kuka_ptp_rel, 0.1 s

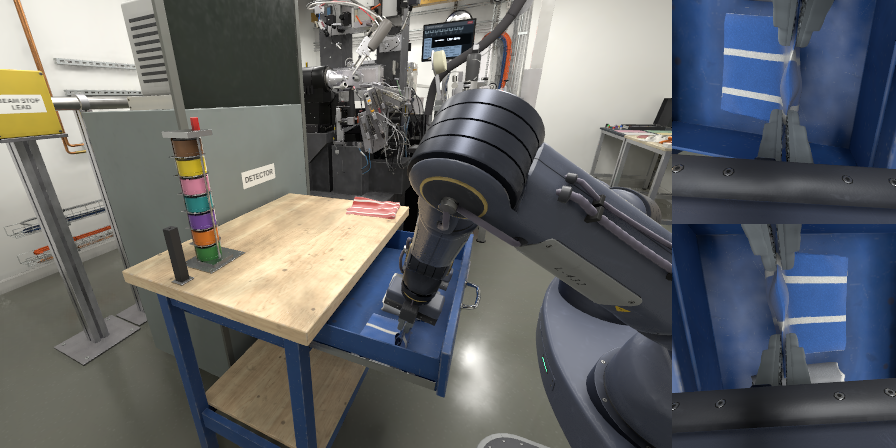R joints 30 63 54 117 -94 50 -10, 438 -63 766, 21 25 -95, 98 0 22, 4. L joints 4 52 27 114 -83 30 -3, 440 21 766, 22 -24 -95, -97 -1 -23, 4. Torso joints 456. Base. Camera 313 594 1247, 42 -83 -37, -89 -45 -3

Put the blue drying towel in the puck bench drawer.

R: PTP_REL {A1 -0.05, A2 0.46, A3 -0.57, A4 0.51, A5 -0.95, A6 -0.08, A7 0.94}
R: GRIP(1.6)
L: PTP_REL {A1 0.20, A2 0.72, A3 0.12, A4 0.49, A5 -1.69, A6 0.22, A7 1.68}
L: GRIP(1.9)
